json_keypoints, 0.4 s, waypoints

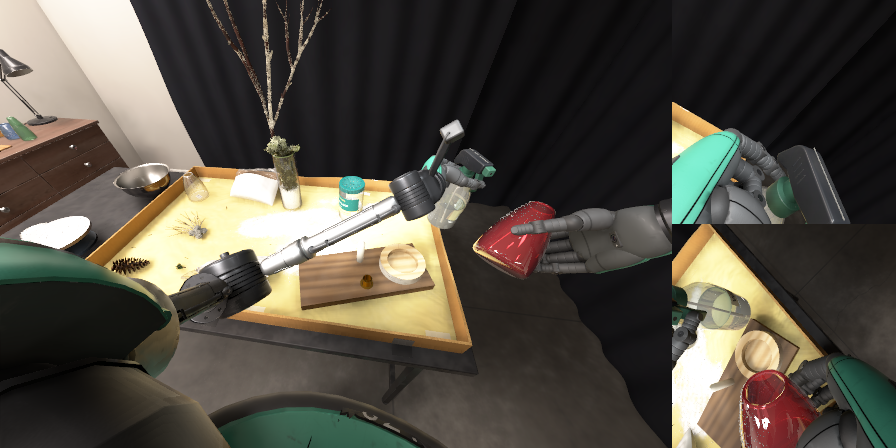R 403 -160 329, -8 91 -41, 52 -31 -79, 68, tips 15 6 125, 21 87 125, 4 91 126, -12 89 122, -28 85 109. L 578 -95 327, 49 -82 -28, -84 -53 7, 40, tips 14 -8 124, 14 -82 125, 6 -45 65, -10 -43 58, -21 -41 52. Base. Head 20 44. Camera 79 28 593, 67 25 -70, 34 -94 0
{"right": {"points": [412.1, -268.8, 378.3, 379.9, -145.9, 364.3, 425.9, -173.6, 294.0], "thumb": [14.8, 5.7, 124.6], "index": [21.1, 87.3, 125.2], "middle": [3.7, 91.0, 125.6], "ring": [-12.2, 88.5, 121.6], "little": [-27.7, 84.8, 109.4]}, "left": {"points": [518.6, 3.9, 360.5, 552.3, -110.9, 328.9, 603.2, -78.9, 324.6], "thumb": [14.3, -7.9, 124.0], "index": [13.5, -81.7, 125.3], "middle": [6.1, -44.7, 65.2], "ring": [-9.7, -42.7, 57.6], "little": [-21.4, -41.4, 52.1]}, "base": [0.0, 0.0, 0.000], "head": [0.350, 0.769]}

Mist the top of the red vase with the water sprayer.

{"right": {"points": [468.9, -202.9, 415.5, 420.8, -89.6, 390.8, 478.3, -98.9, 345.9], "thumb": [16.2, 28.7, 122.6], "index": [20.2, 74.1, 125.0], "middle": [3.7, 82.8, 125.3], "ring": [-12.3, 84.2, 121.6], "little": [-27.7, 85.1, 109.4]}, "left": {"points": [595.1, 54.4, 403.1, 614.6, -61.9, 371.6, 656.2, -45.1, 367.5], "thumb": [15.3, -18.5, 123.4], "index": [15.2, -71.0, 124.4], "middle": [6.1, -44.7, 65.0], "ring": [-9.8, -42.8, 56.9], "little": [-21.8, -41.2, 51.6]}, "base": [0.1, 0.2, 0.000]}
